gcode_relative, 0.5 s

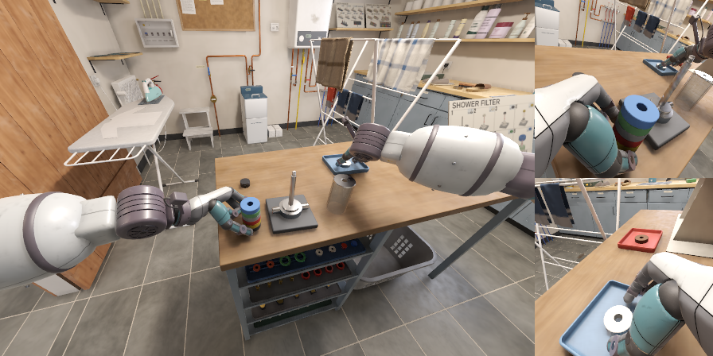R 868 -367 892, 54 20 -82, 33 -94 -1, 39, tips 22 17 153, 22 98 155, 9 54 93. L 584 26 886, -17 -74 -65, -98 22 1, 24, tips 21 -27 153, 22 -88 154, 9 -56 78. Base. Camera 254 -5 1286, 80 -4 -61, -5 -100 0

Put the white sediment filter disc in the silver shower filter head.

T1 G91 G1 X6.5 Y2.4 Z-9.4 A0.0 B0.0 C0.0 S38.9
T2 G91 G1 X0.0 Y0.0 Z0.0 A0.0 B0.0 C0.0 S9.0
